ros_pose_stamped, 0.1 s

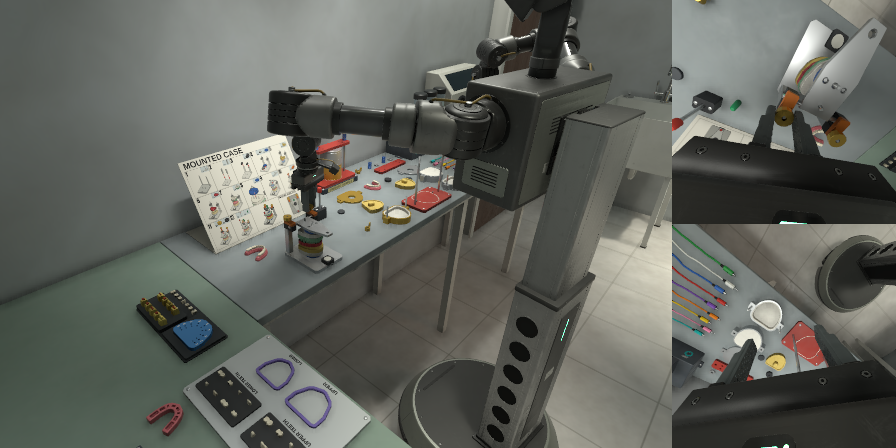R 435 -367 251, 0 0 -100, -85 53 0, 81. L 512 359 143, 0 0 -100, -35 94 0, 25. Base. Camera -458 1040 755, 67 -55 -50, -63 -78 0
right_pose: {position: {x: 0.4348, y: -0.3674, z: 0.2512}, orientation: {x: -0.483, y: 0.876, z: 0.000, w: 0.001}}
right_gripper: {position: 0.0809}
left_pose: {position: {x: 0.5124, y: 0.3587, z: 0.1426}, orientation: {x: 0.177, y: -0.984, z: -0.001, w: 0.001}}
left_gripper: {position: 0.0245}
base: {forward: 0.0000, left: 0.0000, turn_left: 0.000}

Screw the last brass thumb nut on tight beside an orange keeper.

right_pose: {position: {x: 0.4348, y: -0.3677, z: 0.2510}, orientation: {x: -0.483, y: 0.876, z: 0.000, w: 0.001}}
left_pose: {position: {x: 0.5123, y: 0.3586, z: 0.1425}, orientation: {x: 0.118, y: -0.993, z: -0.001, w: 0.002}}
left_gripper: {position: 0.0002}
